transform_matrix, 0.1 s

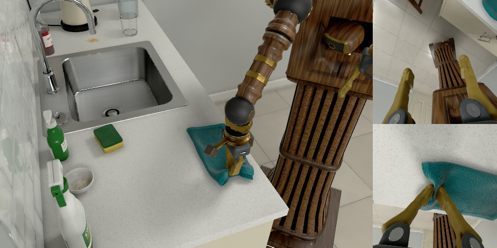R 578 -205 942, 0 0 -100, -73 -68 0, 6. L 414 70 1166, 0 0 -100, 0 -100 0, 100. Camera 1229 -46 1677, -69 -32 -65, -42 91 0
right matrix: 0.684 -0.730 -0.003 0.578 -0.730 -0.684 0.000 -0.205 -0.002 0.002 -1.000 0.942; gripper: 0.006
left matrix: 1.000 0.001 -0.001 0.414 0.001 -1.000 0.003 0.070 -0.001 -0.003 -1.000 1.166; gripper: 0.100

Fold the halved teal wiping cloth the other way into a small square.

right matrix: 0.684 -0.730 -0.003 0.570 -0.730 -0.684 0.000 -0.213 -0.002 0.003 -1.000 0.962; gripper: 0.005
left matrix: 1.000 0.001 0.000 0.414 0.001 -1.000 0.002 0.070 0.000 -0.002 -1.000 1.166
